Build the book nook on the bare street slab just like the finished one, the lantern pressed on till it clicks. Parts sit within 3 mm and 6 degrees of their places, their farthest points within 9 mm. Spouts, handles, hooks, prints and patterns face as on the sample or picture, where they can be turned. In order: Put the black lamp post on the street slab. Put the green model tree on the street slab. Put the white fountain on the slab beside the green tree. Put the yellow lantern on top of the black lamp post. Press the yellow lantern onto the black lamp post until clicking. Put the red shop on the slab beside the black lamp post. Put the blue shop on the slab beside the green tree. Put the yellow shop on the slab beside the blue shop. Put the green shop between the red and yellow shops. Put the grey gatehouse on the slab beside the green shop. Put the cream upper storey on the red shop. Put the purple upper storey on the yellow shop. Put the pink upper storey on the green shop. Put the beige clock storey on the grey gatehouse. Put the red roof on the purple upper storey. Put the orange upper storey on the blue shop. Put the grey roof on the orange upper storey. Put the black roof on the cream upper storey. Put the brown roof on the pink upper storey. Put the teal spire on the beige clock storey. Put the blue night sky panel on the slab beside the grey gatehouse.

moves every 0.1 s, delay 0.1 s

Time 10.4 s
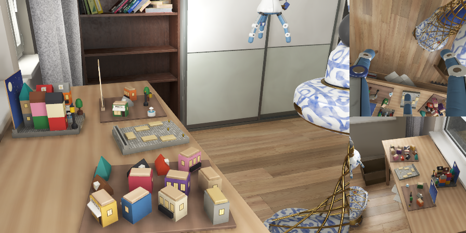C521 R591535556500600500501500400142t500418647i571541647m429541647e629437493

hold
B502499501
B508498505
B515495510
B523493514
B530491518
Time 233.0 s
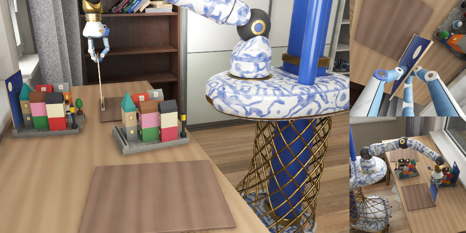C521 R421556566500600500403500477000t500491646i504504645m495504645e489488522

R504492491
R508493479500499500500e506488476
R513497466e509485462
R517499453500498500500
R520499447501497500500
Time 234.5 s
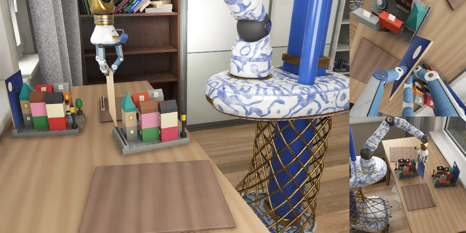C521 R446554497499600500406499466000t500491646i504504645m495504645e521467473

R518499452499498499500e523498484
R515499460e518499487
R509500475500499500500
R505500488500499500500
R502500496
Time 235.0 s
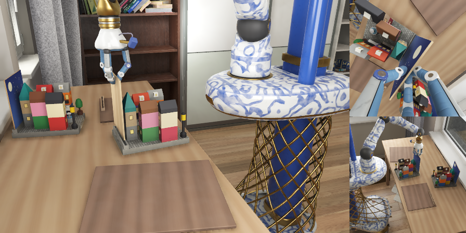C521 R455554474500600500407500463000t500491646i504504645m495504645e532466464

R500501499
hold
R500501501
hold
R500501500
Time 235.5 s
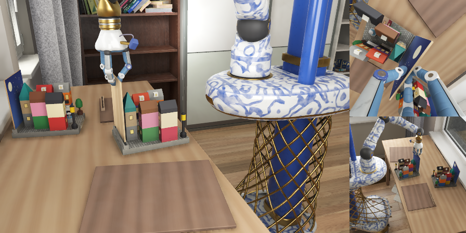C521 R455555473500600500407500463000t500491646i504504645m495504645e533466464

hold
hold
hold
R500501503
R500502505
R500502505
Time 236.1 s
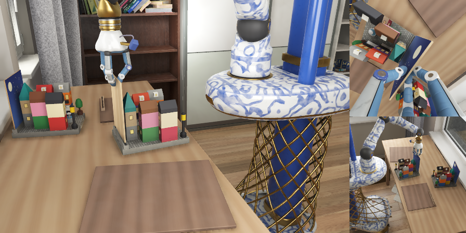C521 R455555473500600500407500463000t500491646i504504645m495504645e532466464

R500502503500499500500
hold
R499501500
hold
hold
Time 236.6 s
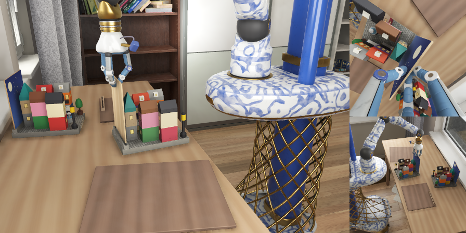C521 R455556474500600500407500462000t500491646i504504645m495504645e532466464

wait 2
R501500501
hold
R500501501
R500502500
R500503500
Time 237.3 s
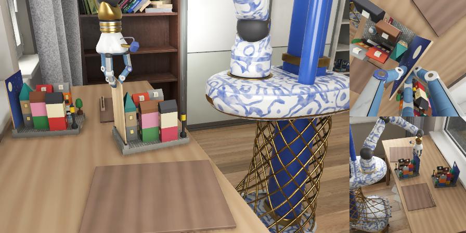C521 R455557475500600500407500462000t500491646i504504645m495504645e532466464

R500504500
R500504500
R500504500
R500504500
hold
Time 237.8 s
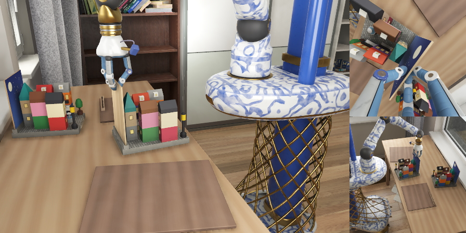C521 R455559474500600500407500462000t500491646i504504645m495504645e531467464

hold
hold
R500503500
R500505500500501500500
R500506500
R500506500
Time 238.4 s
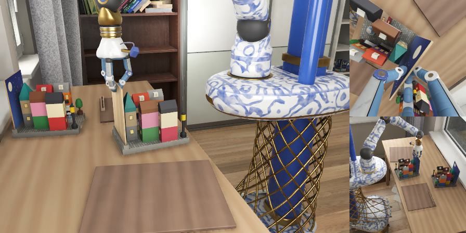C521 R455560474500600500407500463000t500491646i504504645m495504645e531468464

R500506500
R500506501
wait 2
Rt500515491i481488486m519488486
Rt500499500i499500500m501500500
Ri501500500m499500500
R500505500t500499500i501500500m499501500
